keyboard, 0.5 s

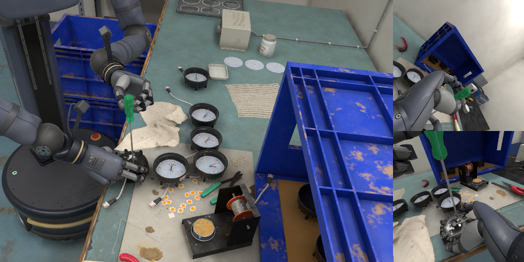R -113 713 643, 43 70 56, 79 0 -61, 78, tips 17 1 125, 24 92 125, 6 96 125, -10 41 57, -21 40 52. L -106 513 639, -4 -1 -100, -100 0 4, 14, tips 17 -33 124, 26 -62 125, 10 -62 125, -10 -43 55, -22 -42 51. Camera 743, 6 67 74, 100 -9 0

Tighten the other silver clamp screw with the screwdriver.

R> d3 s12 x15 ring 0 1 -1 little 0 1 -1 L> d4 f1 s12 e4 x14
